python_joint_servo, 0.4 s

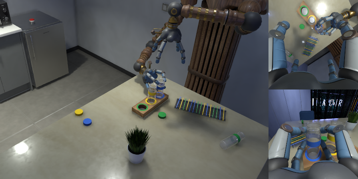R joints 72 33 -93 101 117 -47 54, 659 -20 130, 28 96 0, 68 -20 -70, 65, tips 0 -41 177, 41 2 177, 5 43 178, -43 -4 178. L joints 25 112 -90 89 112 -91 154, 695 27 399, 0 0 -100, 0 -100 0, 195, tips 0 110 179, 110 0 179, 0 -110 179, -110 0 179. Torso joints 516. Base. Camera 1910 758 1123, -63 -51 -58, -66 75 6
right.servo_j([1.253, 0.575, -1.632, 1.755, 2.041, -0.820, 0.935])
right.gripper.move(0.065)
right.move_thumb(0.000, -0.041, 0.177)
right.move_index(0.041, 0.002, 0.177)
right.move_middle(0.005, 0.043, 0.178)
right.move_ring(-0.043, -0.004, 0.178)
left.servo_j([0.442, 1.959, -1.563, 1.551, 1.956, -1.586, 2.684])
left.gripper.move(0.195)
left.move_thumb(0.000, 0.110, 0.179)
left.move_index(0.110, 0.000, 0.179)
left.move_middle(0.000, -0.110, 0.179)
left.move_ring(-0.110, 0.000, 0.179)
torso.move(0.516)
base.move(0.000, 0.000, 0.000)

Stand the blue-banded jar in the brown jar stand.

right.gripper.move(0.070)
right.move_thumb(0.000, -0.044, 0.178)
right.move_index(0.044, 0.002, 0.177)
right.move_middle(0.005, 0.047, 0.178)
right.move_ring(-0.046, -0.004, 0.178)
